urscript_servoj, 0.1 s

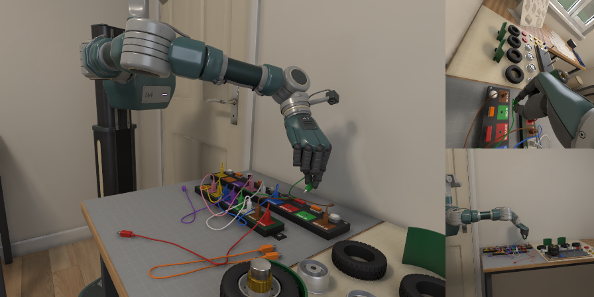R joints 92 24 -103 74 -123 84 -75, 687 -120 105, 3 2 -100, 67 -74 0, 0, tips 12 36 125, 16 56 127, 7 45 63, -10 42 56, -22 42 51. Torso joints 639. Base. Camera 810 -708 293, -50 84 -21, 86 52 3
servoj([1.5991, 0.4128, -1.7951, 1.2980, -2.1408, 1.4677, -1.3174])
rq_move(255)
set_thumb([0.012, 0.036, 0.125])
set_index([0.016, 0.056, 0.127])
set_middle([0.007, 0.045, 0.063])
set_ring([-0.010, 0.042, 0.056])
set_little([-0.022, 0.042, 0.051])
set_torso([0.639])
set_base([0.000, 0.000, 0.0000])

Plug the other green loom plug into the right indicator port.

servoj([1.5848, 0.4489, -1.7782, 1.3576, -2.1854, 1.4645, -1.1376])
set_thumb([0.015, 0.048, 0.122])
set_index([0.018, 0.043, 0.122])
set_little([-0.021, 0.041, 0.052])
set_base([0.000, 0.000, -0.0002])
